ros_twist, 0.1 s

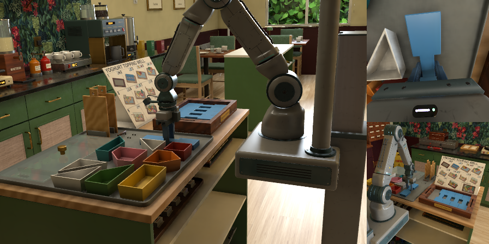R 466 67 25, 0 0 -100, 1 -100 0, 34. Base. Camera -136 1302 493, 38 -88 -28, -92 -39 -4

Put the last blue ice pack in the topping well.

twist: {linear: {x: 0.004, y: -0.015, z: 0.087}, angular: {x: 0.00, y: 0.00, z: 0.00}}
gripper: {position: 0.023}
cmd_vel: {linear: {x: 0.000, y: 0.000}, angular: {z: 0.00}}
